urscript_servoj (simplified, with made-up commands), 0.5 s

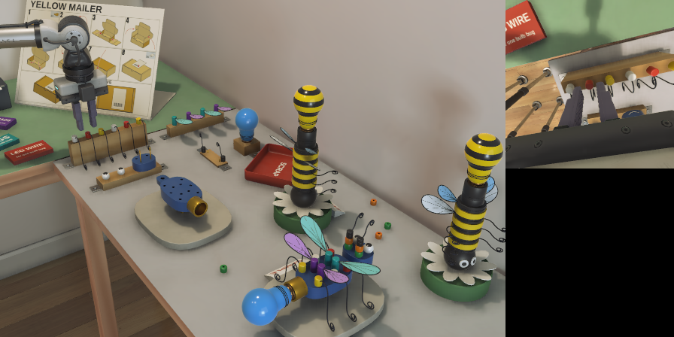R joints -97 88 93 117 -84 -89 71, 584 276 861, 0 4 -100, 100 -3 0, 21. Torso joints 633. Base. Camera 134 -984 1493, 52 69 -51, 80 -60 0
servoj([-1.6856, 1.5314, 1.6263, 2.0468, -1.4692, -1.5505, 1.2405])
rq_move(205)
set_torso([0.633])
set_base([0.000, 0.000, 0.0000])

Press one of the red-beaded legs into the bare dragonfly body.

servoj([-1.6857, 1.5153, 1.6478, 2.0404, -1.4452, -1.5381, 1.2445])
